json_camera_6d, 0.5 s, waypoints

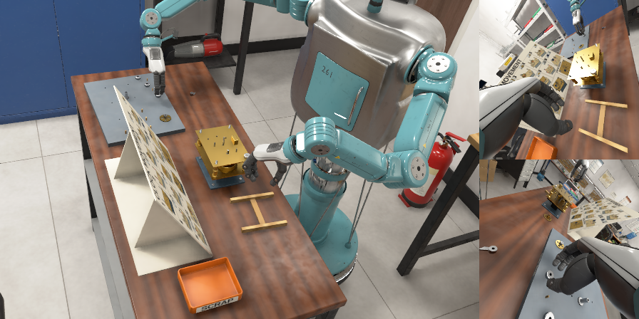R -277 -245 1669, -11 76 64, 22 65 -73, 27, tips 15 26 124, 24 67 125, 6 68 125. L 62 46 1229, -12 72 68, 92 35 -21, 33, tips 16 -23 124, 21 -71 126, 4 -71 126. Base. Camera 1892, 12 -72 -68
{"right": {"position": [-0.277, -0.245, 1.669], "rotation": [0.969, -0.064, 0.239, 0.222, 0.651, -0.726], "gripper": 0.027, "thumb": [0.015, 0.026, 0.124], "index": [0.024, 0.067, 0.125], "middle": [0.006, 0.068, 0.125]}, "left": {"position": [0.062, 0.046, 1.229], "rotation": [0.385, -0.600, 0.701, 0.915, 0.346, -0.206], "gripper": 0.033, "thumb": [0.016, -0.023, 0.124], "index": [0.021, -0.071, 0.126], "middle": [0.004, -0.071, 0.126]}, "base": [0.000, 0.000, 0.000]}

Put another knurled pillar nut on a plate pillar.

{"right": {"position": [-0.279, -0.229, 1.682], "rotation": [0.969, -0.062, 0.239, 0.221, 0.652, -0.725], "gripper": 0.027, "thumb": [0.015, 0.026, 0.124], "index": [0.024, 0.067, 0.125], "middle": [0.006, 0.068, 0.125]}, "left": {"position": [0.062, 0.047, 1.229], "rotation": [0.385, -0.600, 0.701, 0.915, 0.346, -0.206], "gripper": 0.034, "thumb": [0.015, -0.022, 0.125], "index": [0.021, -0.071, 0.126], "middle": [0.004, -0.071, 0.126]}, "base": [0.000, 0.000, 0.000]}
